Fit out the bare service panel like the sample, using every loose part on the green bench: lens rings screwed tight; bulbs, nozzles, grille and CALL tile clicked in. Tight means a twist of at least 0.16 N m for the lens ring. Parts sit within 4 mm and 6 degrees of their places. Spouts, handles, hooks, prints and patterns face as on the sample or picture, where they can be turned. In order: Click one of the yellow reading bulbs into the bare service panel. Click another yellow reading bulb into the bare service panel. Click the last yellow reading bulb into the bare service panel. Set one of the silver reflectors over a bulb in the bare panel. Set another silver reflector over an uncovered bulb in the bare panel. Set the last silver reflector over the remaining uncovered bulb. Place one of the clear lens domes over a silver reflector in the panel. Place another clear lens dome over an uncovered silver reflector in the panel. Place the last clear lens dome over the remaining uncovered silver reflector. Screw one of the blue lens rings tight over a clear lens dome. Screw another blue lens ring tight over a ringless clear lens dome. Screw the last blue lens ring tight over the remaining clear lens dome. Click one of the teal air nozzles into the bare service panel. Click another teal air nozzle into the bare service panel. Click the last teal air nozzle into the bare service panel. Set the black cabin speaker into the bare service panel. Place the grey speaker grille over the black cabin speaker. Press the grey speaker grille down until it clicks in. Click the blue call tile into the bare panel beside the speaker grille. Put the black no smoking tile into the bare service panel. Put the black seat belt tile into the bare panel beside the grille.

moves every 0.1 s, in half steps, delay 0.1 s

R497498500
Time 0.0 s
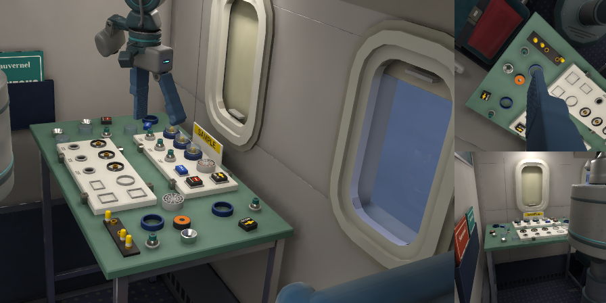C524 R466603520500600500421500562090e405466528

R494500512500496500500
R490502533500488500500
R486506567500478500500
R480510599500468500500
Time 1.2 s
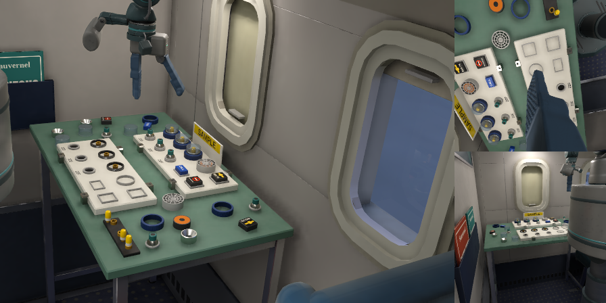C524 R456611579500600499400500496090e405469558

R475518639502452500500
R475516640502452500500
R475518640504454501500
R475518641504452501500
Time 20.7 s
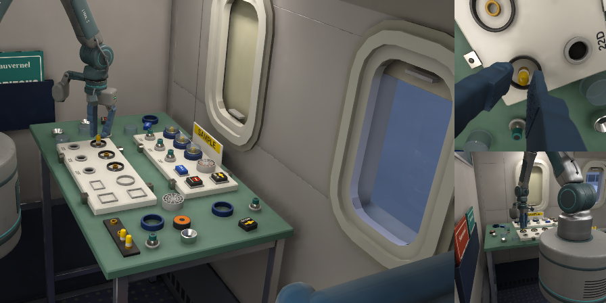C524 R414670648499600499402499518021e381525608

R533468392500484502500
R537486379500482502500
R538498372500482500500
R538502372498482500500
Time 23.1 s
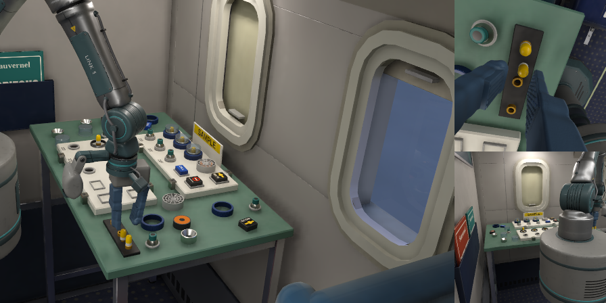C524 R454672524497600500410497456027e404531543

hold
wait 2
R496496503
R496496505
hold
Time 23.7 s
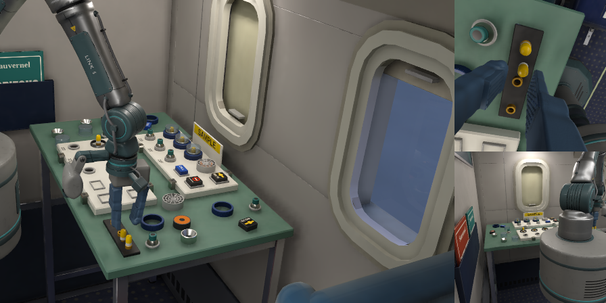C524 R454672524497600499410497456027e404530543

hold
hold
R500506496
R502516492
R501528494
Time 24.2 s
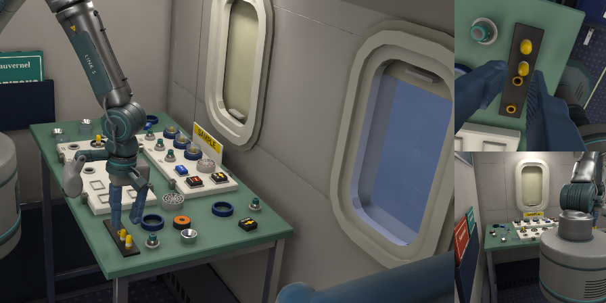C524 R454673524497600499410497457027e405531542

R500530500498500499500
R499528502
R499518502498500499492
R500510500
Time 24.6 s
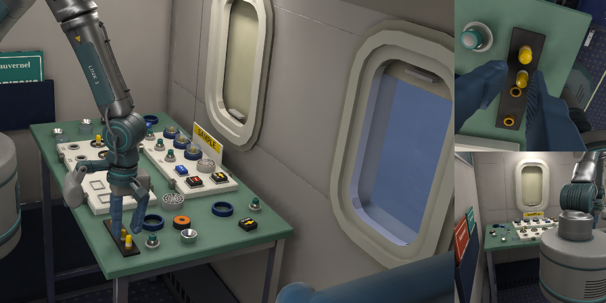C524 R455679523497600499410497457027e409535541

R501502503
hold
hold
hold
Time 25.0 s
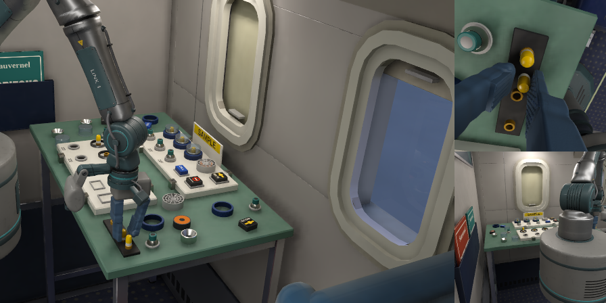C524 R455680523497600498410497457019e409535541

R498498499500500500490
hold
hold
hold
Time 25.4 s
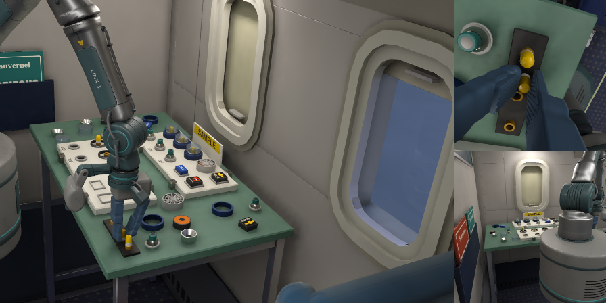C524 R455680523497600499410497457013e409535541

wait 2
R496478509
R491460522
R482450556
R470458590
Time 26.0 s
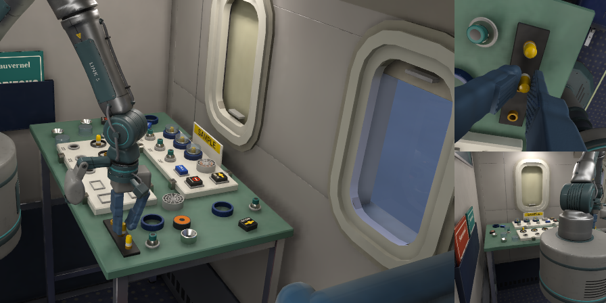C524 R454675528497600498410497457013e405531545

R464472616
R461486626
R459494629
R459496629
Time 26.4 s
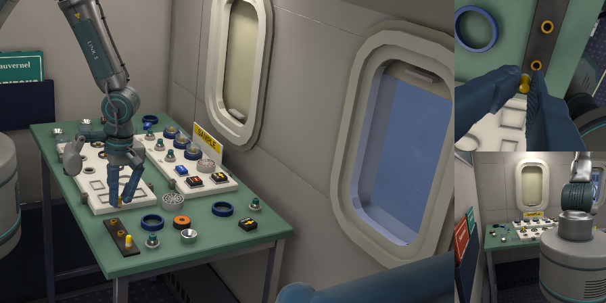C524 R447671552497600497410496457013e400525559

R460496629
R459498629
R459498629
R461498630
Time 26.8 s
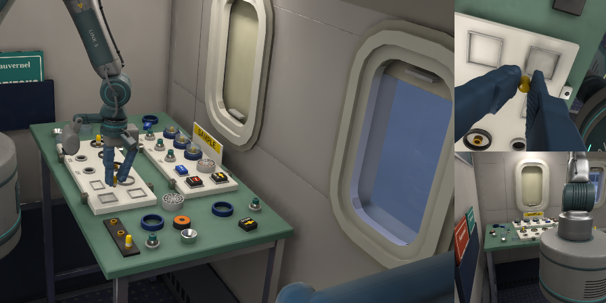C524 R439671577498600497410497457013e396523572

R460498629
R460498629
R460498629
R461498630
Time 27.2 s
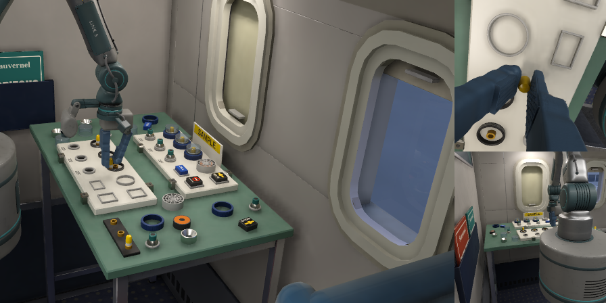C524 R431671603498600497410497457013e392522586

R463500627
R465504618
R472508593
R480512564
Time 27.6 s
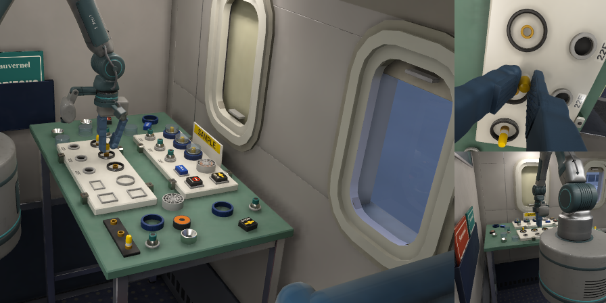C524 R425672626498600498410497457013e389525599

R491508531
R497502512
hold
hold
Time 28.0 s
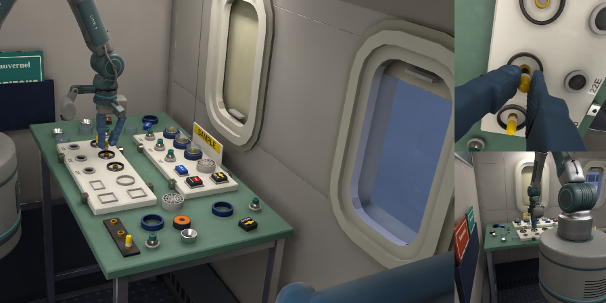C524 R423673631497600499410497457013e389526601

hold
hold
R500500496
hold
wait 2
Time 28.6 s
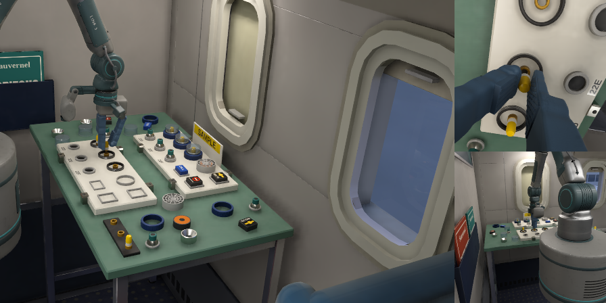C524 R424673630497600499410497457013e389526601

R501500498500500500490
R501504498
R501510498
R499512497
R499512497
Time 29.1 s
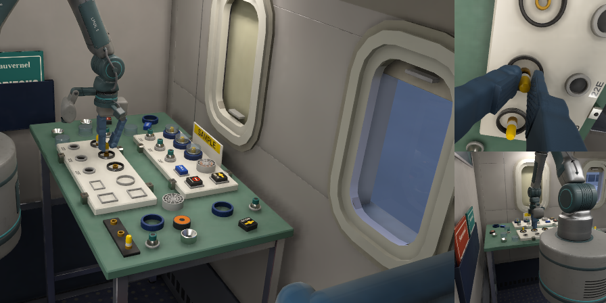C524 R424675630497600499410497457012e391527602

R499510497
R498512499
R498512499
R499516497
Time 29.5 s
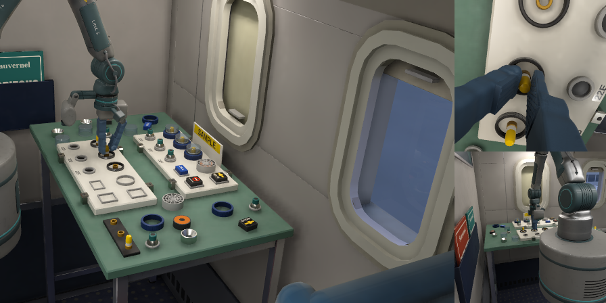C524 R424677630497600499410497457012e391528603

R499520497
hold
hold
hold
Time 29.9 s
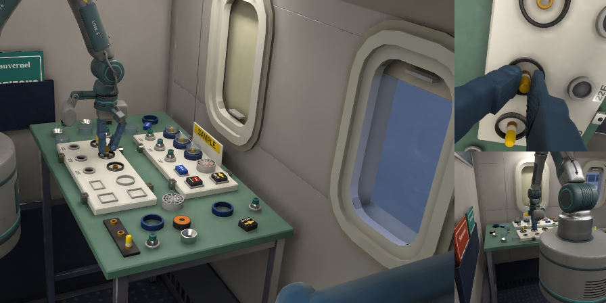C524 R424677630497600499410497456012e392528603

R499510497
R499502497
R499498497
R499494497
hold
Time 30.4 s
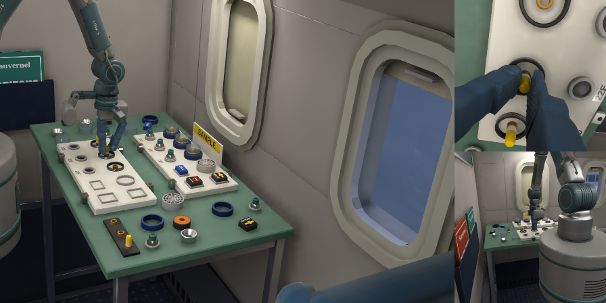C524 R424677630497600499410496457012e392528603

hold
R499496497501500498510
R497496496500500500509
hold
R495494496
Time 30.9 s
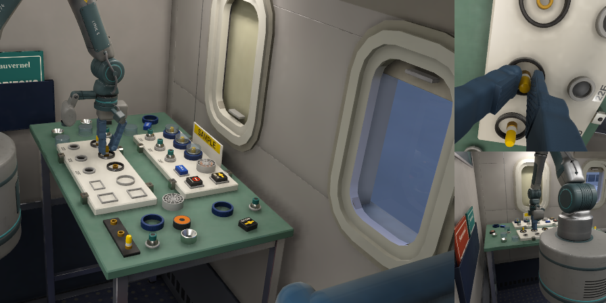C524 R424677630497600499410496457019e391528603

hold
hold
hold
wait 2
R498478499
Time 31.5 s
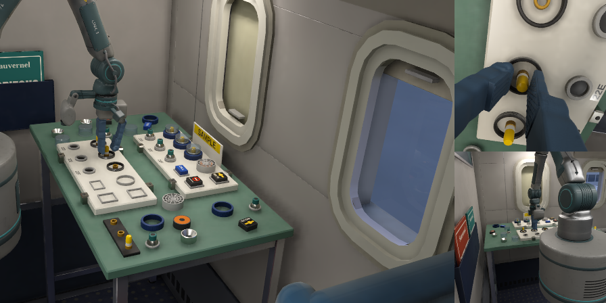C524 R424676630497600499410496457021e391528603

R501458494501502498506
R508440470501506498500
R516442439500512500500
R529462405500520500500
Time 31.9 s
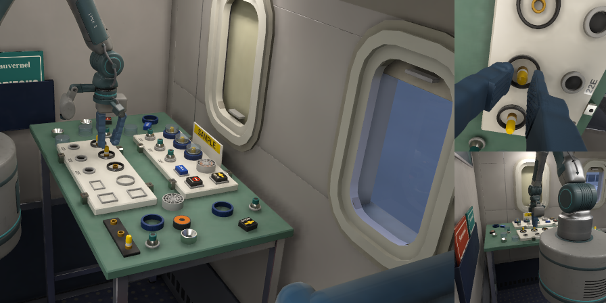C524 R424668626497600499409497459025e386522595

R534486386500524500500
R536504376500526500500
R538506376498526499500
R537508375498526499500
